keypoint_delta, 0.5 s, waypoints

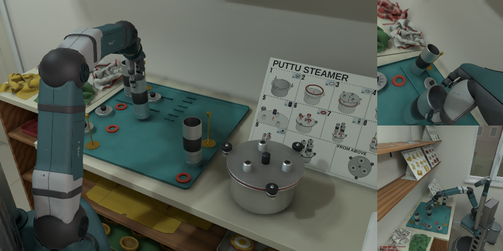R -188 621 1220, -1 100 0, 21 0 98, 32, tips 15 14 124, 15 80 125, 6 44 67. Base. Camera 781, -1 56 83, 100 2 0

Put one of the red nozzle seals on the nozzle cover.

R512510500504500516499499486t500514498i501486498m500501496 B500500500
